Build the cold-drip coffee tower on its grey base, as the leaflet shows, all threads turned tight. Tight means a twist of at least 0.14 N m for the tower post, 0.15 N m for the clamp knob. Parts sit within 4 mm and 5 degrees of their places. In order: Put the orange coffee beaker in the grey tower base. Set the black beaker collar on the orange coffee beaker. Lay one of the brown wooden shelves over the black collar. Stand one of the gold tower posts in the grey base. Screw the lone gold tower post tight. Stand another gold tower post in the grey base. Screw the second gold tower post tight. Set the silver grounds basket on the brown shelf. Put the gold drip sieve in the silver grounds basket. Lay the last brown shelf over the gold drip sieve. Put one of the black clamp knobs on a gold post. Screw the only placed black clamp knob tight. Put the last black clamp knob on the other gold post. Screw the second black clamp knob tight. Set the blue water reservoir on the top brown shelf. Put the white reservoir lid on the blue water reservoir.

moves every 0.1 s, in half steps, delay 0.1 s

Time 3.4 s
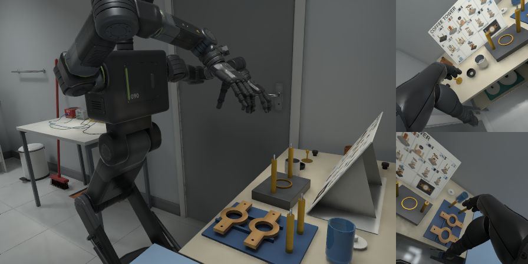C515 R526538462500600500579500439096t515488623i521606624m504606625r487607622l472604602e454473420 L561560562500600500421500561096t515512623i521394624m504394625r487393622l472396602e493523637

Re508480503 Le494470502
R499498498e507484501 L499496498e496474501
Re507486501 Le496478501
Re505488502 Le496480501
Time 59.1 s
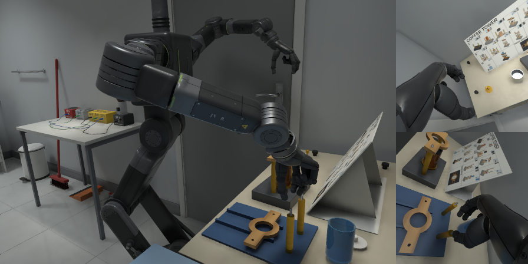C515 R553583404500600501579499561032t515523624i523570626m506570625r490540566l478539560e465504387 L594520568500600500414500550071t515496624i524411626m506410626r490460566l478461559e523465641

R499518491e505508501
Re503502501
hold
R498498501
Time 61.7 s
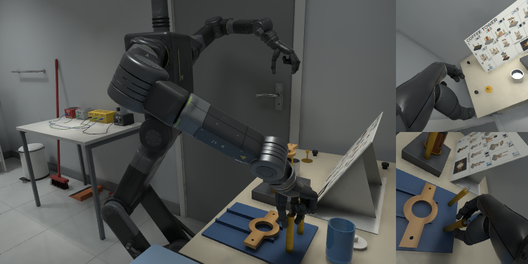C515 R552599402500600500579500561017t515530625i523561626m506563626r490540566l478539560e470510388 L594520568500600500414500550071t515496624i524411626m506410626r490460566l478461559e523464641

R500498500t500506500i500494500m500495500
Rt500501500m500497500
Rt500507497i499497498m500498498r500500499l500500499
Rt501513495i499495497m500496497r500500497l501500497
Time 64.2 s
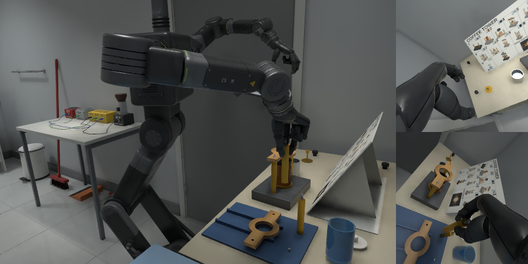C515 R555561428501600499569500572010t516534624i524557626m506560625r490542556l478542551e468499387 L594520568500600500414500550071t515496624i524411626m506410626r490460566l478461559e523465641

R524452611502488499500
R532458612502488499500
R535464609501490497500
R541468611e595474534
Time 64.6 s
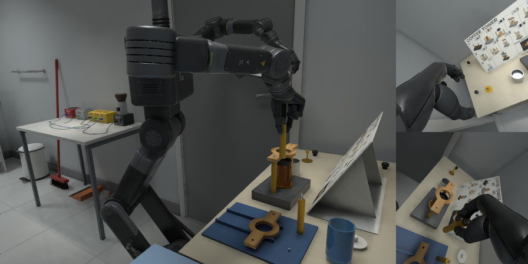C515 R560552449502600500563499577010t516534624i524557626m506560625r490542556l478542551e480496389 L594520568500600500414500550071t515496624i524411626m506410626r490460566l478461559e523465641

R545472611
R550480607500500500500
R553488608
R556494606
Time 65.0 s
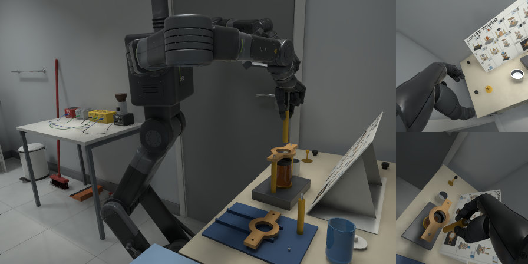C515 R568547470502600500561499579010t516534624i524557626m506560625r490542556l478542551e498492397 L594520568500600500414500550071t515496624i524411626m506410626r490460566l478461559e523465641

R554500603e590488569
R548514592
R537526573
R521534543
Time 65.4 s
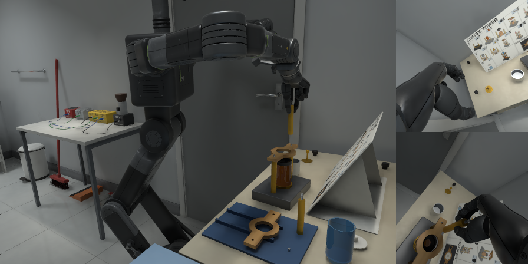C515 R579548490502600500561499579010t516534624i524557626m506560625r490542556l478542551e516490410 L595520569500600500414500550071t515496624i524411626m506410626r490460566l478461559e523465641

R506534515
R499524498
hold
hold
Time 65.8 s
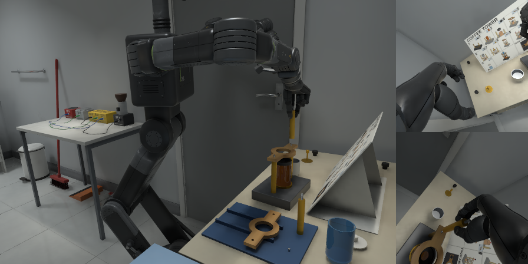C515 R582554496502600500561499579010t516534624i524557626m506560625r490542556l478542551e521493414 L594520569500600500414500550071t515496624i524411626m506410626r490460566l478461559e523465641

hold
hold
hold
hold
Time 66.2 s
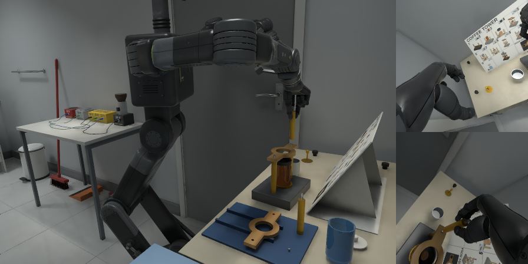C515 R582554496502600500561499579010t516534624i524557626m506560625r490542556l478542551e521493414 L594520569500600500414500550071t515496624i524411626m506410626r490460566l478461559e523465641

R495496496
hold
hold
hold
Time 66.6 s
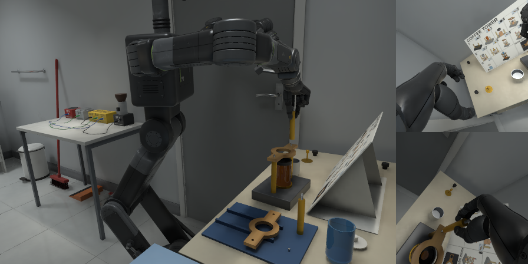C515 R582554496502600500561499579010t516534624i524557626m506560625r490542556l478542551e520493414 L594520569500600500414500550071t515496624i524411626m506410626r490460566l478461559e523465641

R496506498
R493516497
R493520497
R496516498
R497512499
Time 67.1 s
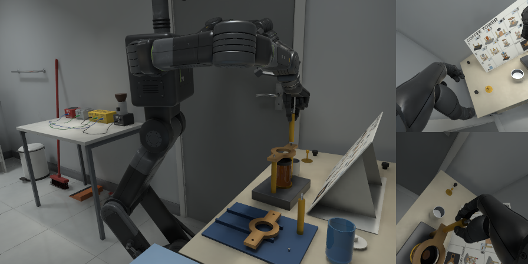C515 R581557495502600500561499579010t516534624i524557626m506560625r490542556l478542551e520495414 L594520569500600500414500550071t515496624i524411626m506410626r490460566l478461559e523465641

R497512499
R497508499
hold
hold
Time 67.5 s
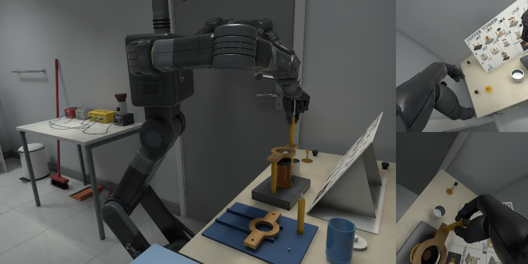C515 R581559495502600500561499579009t516534624i524557626m506560625r490542556l478542551e520496414 L594520569500600500414500550071t515496624i524411626m506410626r490460566l478461559e523465641

R497500499500510500500
R499500498500524500500
R499500498500546500500
R497502499500566500500
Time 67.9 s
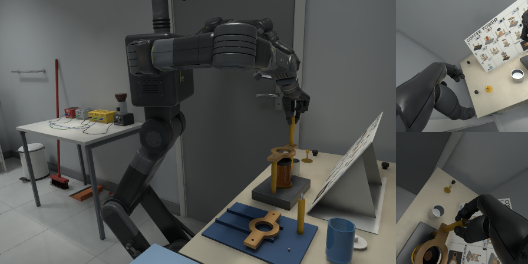C515 R581559495502600500569499573009t516534624i524557626m506560625r490542556l478542551e521495414 L594520569500600500414500550071t515496624i524411626m506410626r490460566l478461559e523465641

R497500499502586499500e513526513
R499500498503600498500
R501500497503610498500
R501500497502612499500
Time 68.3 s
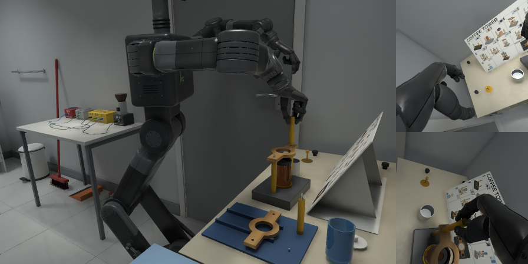C515 R581559495502600500597498525009t515534624i524557626m506560625r490542556l478542551e523498417 L594520569500600500414500550071t515496624i524411626m506410626r490460566l478461559e523465641

R499500498502612499500e551514577
R501500497502612499500e552504590
R501500497502612499500e547502591
R500500496503612501500e541508592
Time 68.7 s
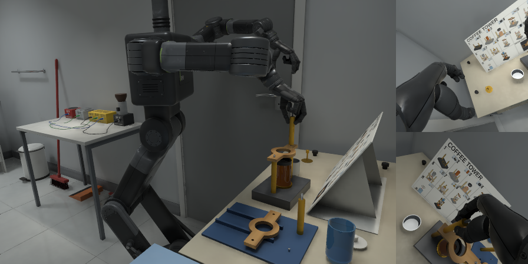C515 R582559495503600500589498454010t516534624i524557626m506560625r490542556l478542551e531501430 L594520569500600500414500550071t515496624i524411626m506410626r490460566l478461559e523464641

R498500497501612502500e535486591
R498500497501612502500e531454595
R497500495500612500500e524436595 Le502502499
R497498495502612499500
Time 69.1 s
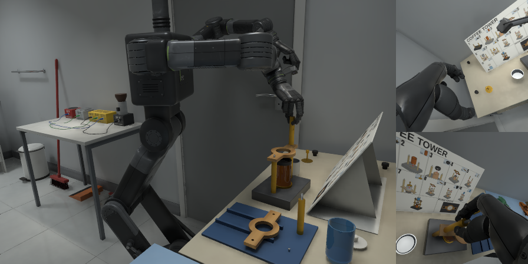C515 R582559495502600500536499407009t516534624i524557626m506559625r490542556l478542551e538498447 L594520569500600500414500550071t515496624i524411626m506410626r490460566l478461559e523464641

R497498495503610501500
R497500495503604501500e507530551
R495498496503570501500
R496498498500532500500
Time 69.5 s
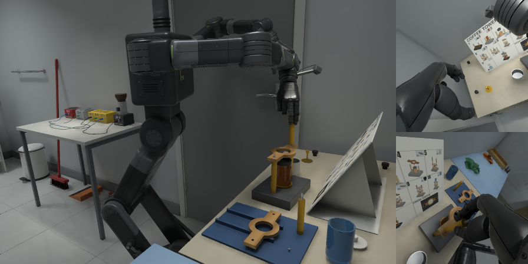C515 R582559495502600500467501406010t516533625i524557626m506559625r490542556l478542551e541497460 L595520569500600500414500550071t515496624i524411626m506410626r490460566l478461559e523464641

hold
hold
hold
R496500498500496500500t501507498i499497499m500497499
R496498498500492500500t499500500i500499500m500499500
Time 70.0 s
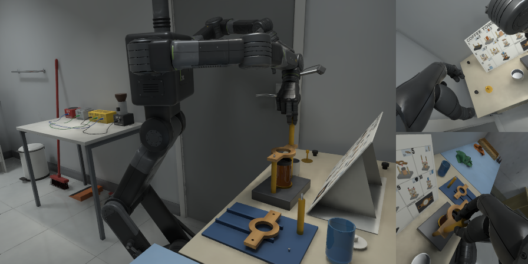C515 R582559495502600500460500408010t516533625i524557626m506559625r490542556l478542551e541498462 L594520569500600500414500550071t515496624i524411626m506410626r490460566l478461559e523464641

R495498499501480502500t500499500i500501500m500501500
R495498499500464504500t500499500i500502500m500502500
R495498499500432504500t500499500i500502500m500503500
R497496499501404502500t500498500i500503500m500503500e492482451
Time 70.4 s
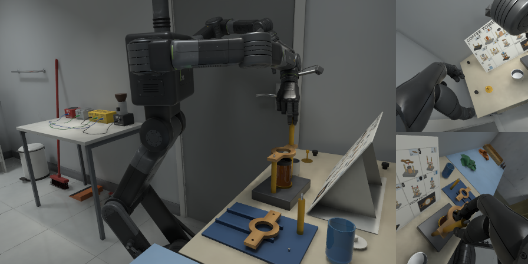C515 R582559495501600500468500405013t516531625i524558626m506560625r490542556l478542551e541497460 L594520569500600500414500550071t515496624i524411626m506410626r490460566l478461559e523465641

R497496499500386500500t499495499i500508499m500505500r500499504l500499503
R499498498499382498500t499496499
R498498497499382498500t499499500i500504500r500497504l501498506e476466421
R499498498500382500500r500499505
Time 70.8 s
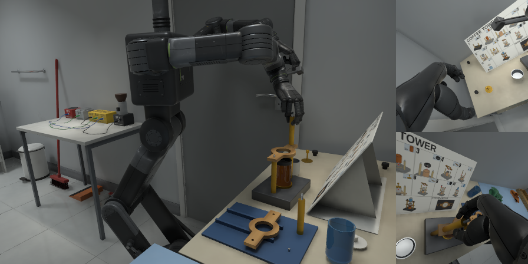C515 R582559495500600500539500408024t516527624i524565625m506565625r490541559l478541553e539493449 L594520569500600500414500550071t515496624i524411626m506410626r490460566l478461559e523464641

R497496499500380500500t500501500l500500503e462470409
R497496499500380500500r500501503l500500502
R496498498501380502500r500500502e450484409
R498498497501384502500r500500502
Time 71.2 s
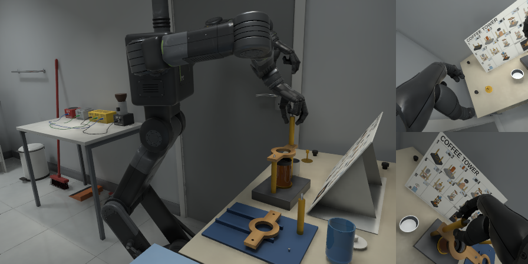C515 R582559495500600499593500462024t515527624i524566626m506566625r490540564l478540558e532488433 L594520569500600500414500550071t515496624i524411626m506410626r490460566l478461559e523465641

R498498497502390499500l500500501e454488434
R497498499502398499500
R499498498503408501500
R501496497503420501500
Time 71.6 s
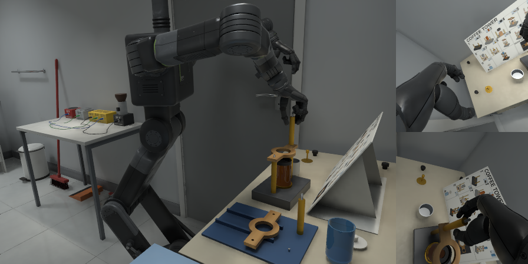C515 R581560495500600499594501534024t515527624i524566626m506566625r490540566l478539559e524486420 L594520569500600500414500550071t515496624i524411626m506410626r490460566l478461559e523465641

R502496496503428501500
R501496497502436499500
R500496500502456499500
R499498498
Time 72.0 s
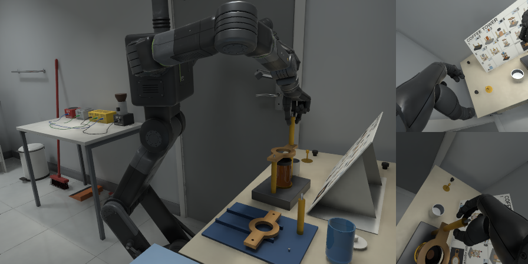C515 R581559495500600499567501574024t515527624i524566626m506566625r490540566l478539559e522486417 L594520569500600500414500550071t515496624i524411626m506410626r490460566l478461559e523465641

hold
hold
hold
Rt500505500i500494500m500495500
hold
